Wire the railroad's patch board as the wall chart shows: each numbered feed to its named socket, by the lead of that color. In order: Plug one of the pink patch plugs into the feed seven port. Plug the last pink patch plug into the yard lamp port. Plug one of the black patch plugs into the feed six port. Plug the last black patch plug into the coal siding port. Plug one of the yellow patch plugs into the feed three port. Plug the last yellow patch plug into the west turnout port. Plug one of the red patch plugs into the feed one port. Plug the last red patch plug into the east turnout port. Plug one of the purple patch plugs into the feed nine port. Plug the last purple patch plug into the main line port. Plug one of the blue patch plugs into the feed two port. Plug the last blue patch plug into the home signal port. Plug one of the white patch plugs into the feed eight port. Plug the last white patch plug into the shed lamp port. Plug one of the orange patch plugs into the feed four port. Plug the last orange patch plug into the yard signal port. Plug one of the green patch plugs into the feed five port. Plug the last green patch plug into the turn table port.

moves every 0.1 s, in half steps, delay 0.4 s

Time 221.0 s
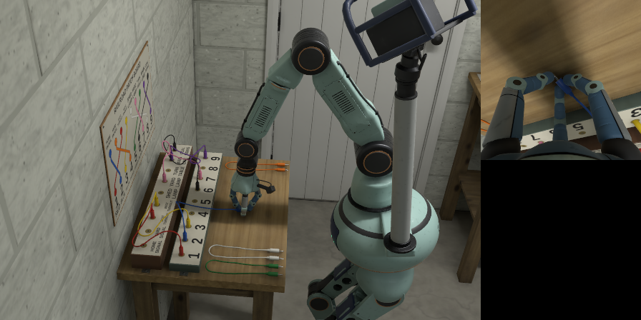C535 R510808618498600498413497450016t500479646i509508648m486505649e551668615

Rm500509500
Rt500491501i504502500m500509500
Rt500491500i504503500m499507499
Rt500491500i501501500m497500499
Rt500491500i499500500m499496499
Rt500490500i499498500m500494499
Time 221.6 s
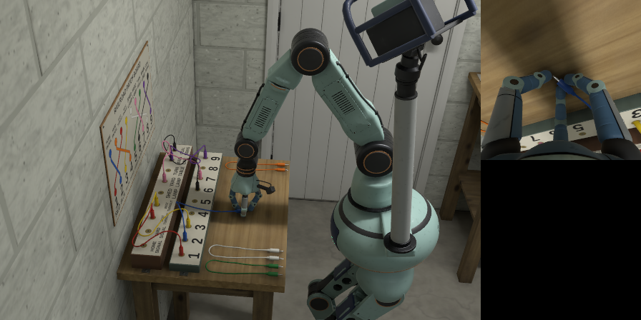C535 R510808618498600498413497450022t500475647i511509648m485508649e551669615

Ri500498499m501495498
Rm501497499
hold
Ri501500500
Ri501500500
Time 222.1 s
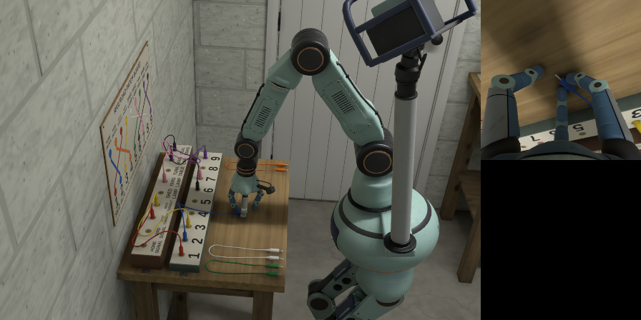C535 R510808618498600498413497450036t500459647i514510648m484511648e551669615

R500498500
R500492500
R500484500
R500472500
R499462499
R493466493
R486480489501500499500
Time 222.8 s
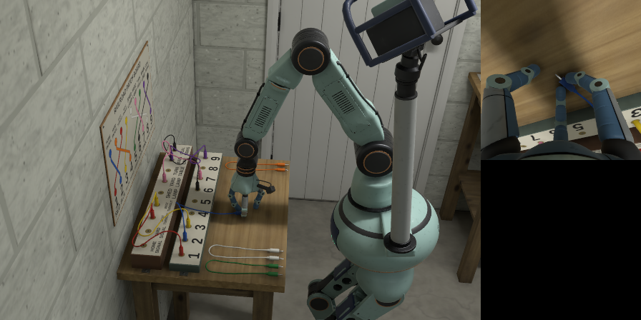C535 R510807618498600498413497450037t500455647i515509647m485509647e551668615

R479494485
R474504481500498497500
R480510486
R490514496501500499500
R496512501
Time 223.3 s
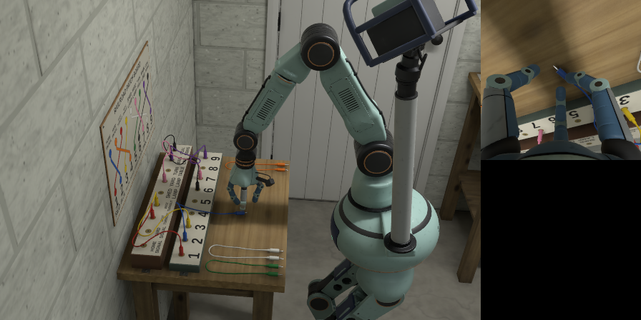C535 R508800617498600498413497450037t500455647i515509647m485509647e557665614

R497508503
hold
hold
hold
R499502501500510500500
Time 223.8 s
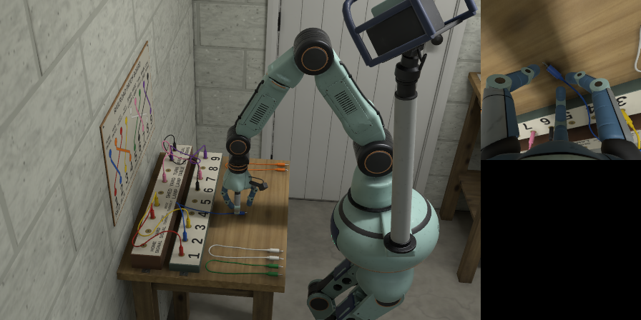C535 R504802614499600499414499450037t500455647i515509647m485509647e552667613

R497506500500520500500
R496508501500522500500
R496506501500522500500
R496506501501522501500
R497508500501520501500
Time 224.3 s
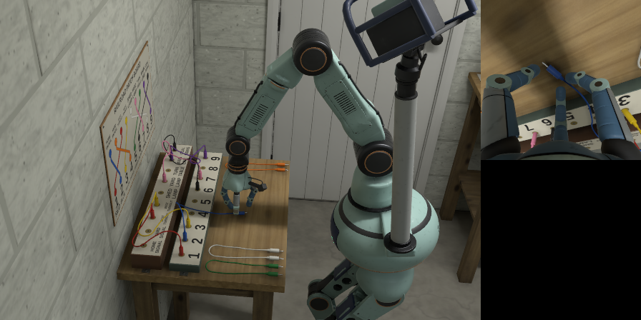C535 R504803615499600499411499454037t500455647i515509647m485509647e552668613

R500516500499512501500
R500522500
R500520500
R500512500
R500506500
